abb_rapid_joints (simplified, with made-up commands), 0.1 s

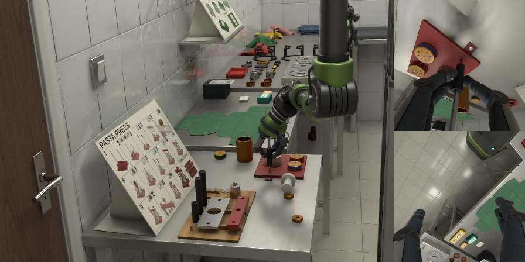R joints 85 11 114 -29 -96 -141, 66 -680 1109, 0 0 -100, 70 71 0, 126, tips 0 -75 146, 12 74 147, -12 74 147. L joints -70 -8 91 -42 -75 -60, 285 -124 861, 16 -36 -92, 84 54 -6, 8, tips 0 14 145, 12 -11 146, -12 -10 147. Torso joints 787. Base. Camera 37 1556 1522, 26 -91 -32, -96 -26 -7
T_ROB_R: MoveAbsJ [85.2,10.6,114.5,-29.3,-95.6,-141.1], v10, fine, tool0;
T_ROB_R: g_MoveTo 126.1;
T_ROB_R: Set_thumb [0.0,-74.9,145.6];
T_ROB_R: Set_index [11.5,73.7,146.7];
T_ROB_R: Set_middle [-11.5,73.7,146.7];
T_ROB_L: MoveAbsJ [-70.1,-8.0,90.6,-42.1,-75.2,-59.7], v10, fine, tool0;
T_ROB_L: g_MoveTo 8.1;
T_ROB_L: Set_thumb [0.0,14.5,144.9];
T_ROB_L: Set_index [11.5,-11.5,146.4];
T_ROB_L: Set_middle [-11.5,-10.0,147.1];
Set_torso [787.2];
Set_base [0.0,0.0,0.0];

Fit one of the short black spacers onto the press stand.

T_ROB_R: MoveAbsJ [85.2,10.6,114.6,-29.3,-95.7,-141.2], v10, fine, tool0;
T_ROB_R: Set_middle [-11.5,73.6,146.8];
T_ROB_L: MoveAbsJ [-70.3,-7.3,86.0,-42.9,-72.4,-56.9], v200, fine, tool0;
T_ROB_L: g_MoveTo 0.0;
T_ROB_L: Set_thumb [0.0,2.6,139.8];
T_ROB_L: Set_index [11.5,-0.7,141.7];
T_ROB_L: Set_middle [-11.5,-2.1,143.7];
Set_base [-0.2,0.0,0.0];
